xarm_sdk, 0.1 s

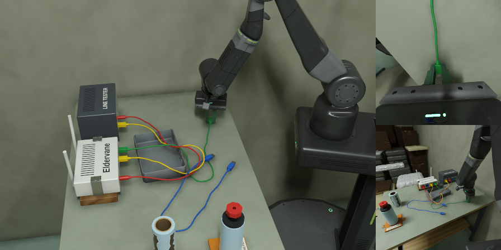R 482 -37 15, 0 -14 -99, 100 2 0, 14. Base. Camera 345 1195 939, 14 -78 -61, -98 -18 0
arm.set_servo_cartesian([482.3, -37.4, 14.7, -179.8, 7.9, 91.5])
arm.set_gripper_position(108)
base.move(0.0, 0.0, 0.0)

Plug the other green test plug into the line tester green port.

arm.set_servo_cartesian([482.8, -37.4, 19.3, -179.9, 7.9, 91.4])
arm.set_gripper_position(0)
base.move(-0.1, 0.0, 0.0)
